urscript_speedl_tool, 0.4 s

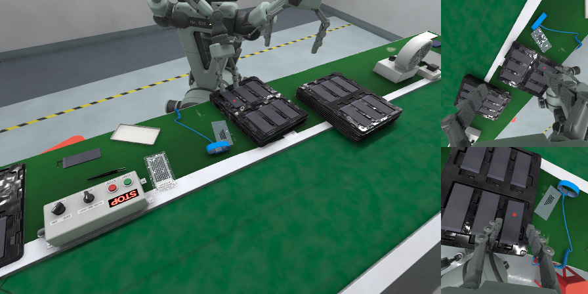R 48 538 800, 23 86 -45, -81 -9 -58, 57. L 202 299 629, 0 100 0, -96 0 28, 116. Camera 631, 2 76 66, 100 -2 0

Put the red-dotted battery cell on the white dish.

speedl(in_tool([-0.005, -0.002, 0.009, 0.00, 0.01, -0.02]), a=5) # right
rq_move(130) # right
speedl(in_tool([0.000, 0.000, 0.000, 0.00, 0.00, 0.00]), a=5) # left
rq_move(0) # left
